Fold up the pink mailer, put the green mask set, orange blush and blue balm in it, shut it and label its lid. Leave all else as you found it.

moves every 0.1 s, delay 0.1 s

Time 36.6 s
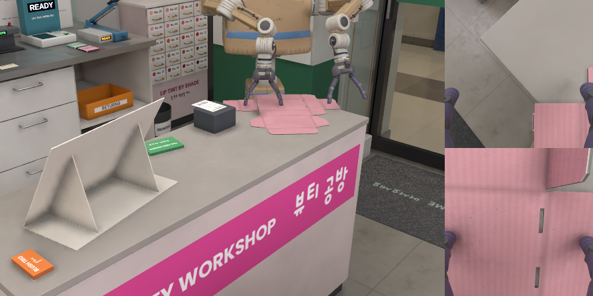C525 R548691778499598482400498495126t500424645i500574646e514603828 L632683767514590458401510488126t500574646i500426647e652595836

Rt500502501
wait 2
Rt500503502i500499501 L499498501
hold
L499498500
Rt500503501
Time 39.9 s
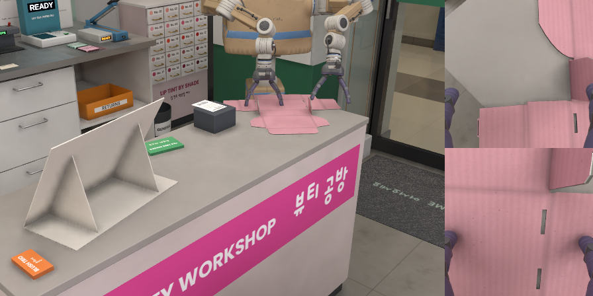C525 R549692778501598482400500494126t500426646i500573647e513603828 L614682765495590456401491494126t500580644i500426647e650600835

L476504500500501489500t500497501
L481506500500500491500t500497500
L487507501500500494500t500498500
L492508501500500497500
Ri500500499 L499500501
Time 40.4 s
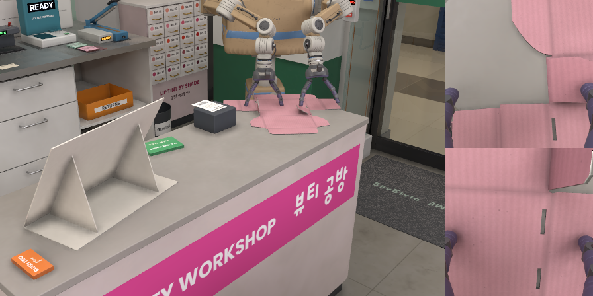C525 R549692778500598482400499494126t500425646i500573648e514603828 L604685764510590457400509496126t500575646i500426647e630602832

L508485501
L518469502
Ri500501499 L525458502
Rt500505502 L525465513501500500500
L520485533502500500500
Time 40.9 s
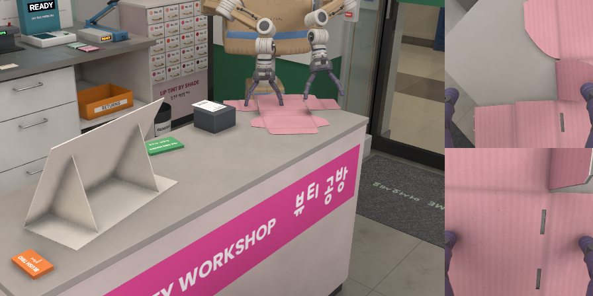C525 R549692778501598482400500494126t500425646i500573647e513603828 L610675764510589456401509496126t500574646i500426647e636595833

L517498545503499501500
L516502549504499501500e531489511
L516503550504500501500e528490512
Rt500505502 L515504551505500501500
Ri500501500 L516504550505499501500
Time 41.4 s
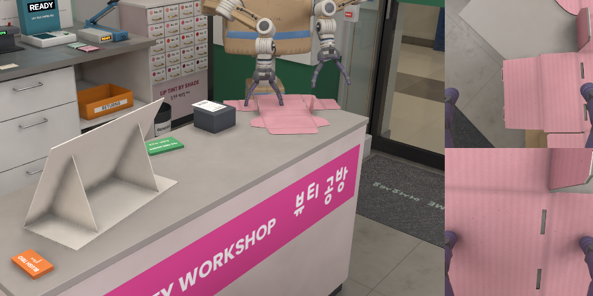C525 R549692778501598482400500494126t500425646i500574646e513603828 L619672786509591460400508496126t500574646i500426647e655587840

L517506548504499501500
L518514540504500500500
L519525525503500500500
L515525513
L507513506
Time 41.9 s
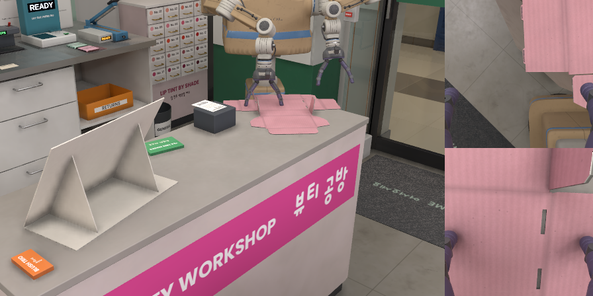C525 R549692778501598482400500495126t500426646i500574646e513603828 L629679808508593465400507496126t500574646i500426647e668589845

hold
L499499501
Ri500500501
L499506501
L498520501
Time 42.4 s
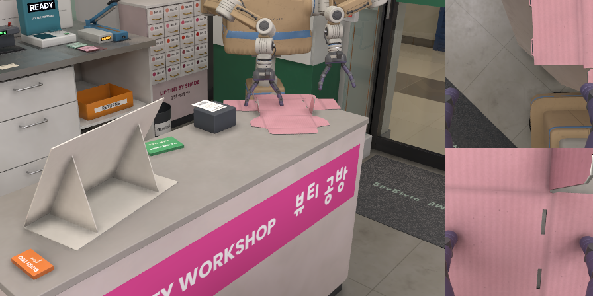C525 R549692778501598482400500494126t500426646i500574647e513603828 L631683809508594466400507496126t500574646i500426647e670592846

L497523501
L496517501e494510494
Ri500500499 L495508501
Rt500504501 L493502501
L493499500
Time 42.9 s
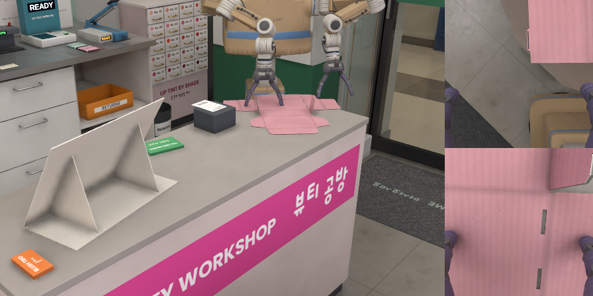C525 R549692778501598482400500494126t500426646i500574647e513603828 L629692810508594466400507496126t500574646i500426647e667597842

L493499500
Rt500504502 L494497501
L496494501t500504499
Ri500499500 L497492501500500501500t500506499
L497490501500500503500t500507498
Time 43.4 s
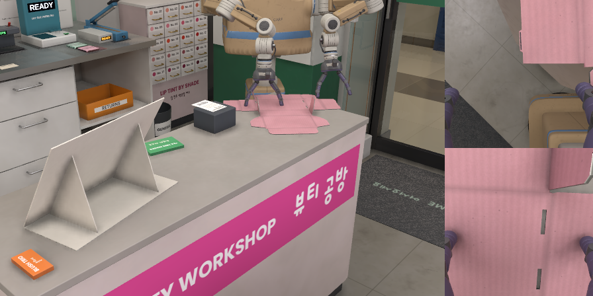C525 R549692778501598482400500494126t500425646i500574646e513603828 L627691809508594466400507496126t500570647i500426647e665597841

L496488500500500506500t500508497
L496488500499500509500t500509497
L493488500499500512500t500510496
L490488500499500512500t500510496
Ri500500501 L486488500499500511500
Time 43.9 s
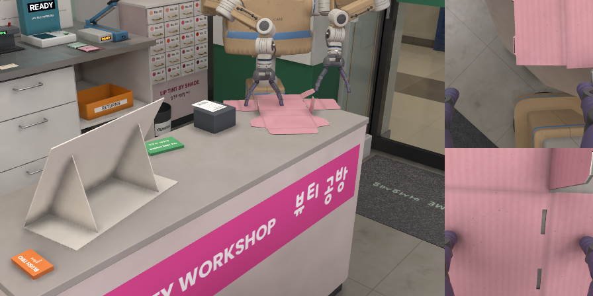C525 R549692778501598482400500494126t500426646i500574646e513603828 L625685809492593465401490495126t500574647i500426647e676596848

L482490500500500509500t500507496
L481493500
L481496500500500500500t500502499
Ri500499500 L479499500500500495500t500499500
L475500500500500491500t500498501
